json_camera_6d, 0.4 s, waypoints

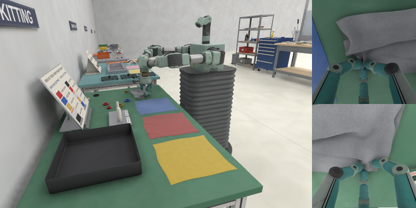R -96 -125 1602, 4 93 36, 29 -35 89, 15, tips 0 -12 147, 25 13 147, -6 3 148. L -73 -72 1473, 5 93 36, -68 -23 69, 3, tips 0 9 145, 8 -6 143, -8 -5 144. Base. Camera 481, -5 -93 -37
{"right": {"position": [-0.096, -0.125, 1.602], "rotation": [-0.956, -0.067, 0.285, 0.290, -0.354, 0.889], "gripper": 0.015, "thumb": [0.000, -0.012, 0.147], "index": [0.025, 0.013, 0.147], "middle": [-0.006, 0.003, 0.148]}, "left": {"position": [-0.073, -0.072, 1.473], "rotation": [-0.729, 0.278, -0.626, -0.683, -0.234, 0.691], "gripper": 0.003, "thumb": [0.000, 0.009, 0.145], "index": [0.008, -0.006, 0.143], "middle": [-0.008, -0.005, 0.144]}, "base": [0.000, 0.000, 0.000]}

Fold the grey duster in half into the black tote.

{"right": {"position": [-0.097, -0.124, 1.603], "rotation": [-0.956, -0.068, 0.284, 0.289, -0.355, 0.889], "gripper": 0.001, "thumb": [0.000, 0.004, 0.138], "index": [0.004, 0.002, 0.137], "middle": [0.015, -0.009, 0.132]}, "left": {"position": [-0.074, -0.072, 1.472], "rotation": [-0.728, 0.277, -0.627, -0.684, -0.234, 0.691], "gripper": 0.000, "thumb": [0.000, -0.002, 0.138], "index": [-0.004, 0.002, 0.135], "middle": [0.008, 0.005, 0.133]}, "base": [0.000, 0.000, 0.000]}
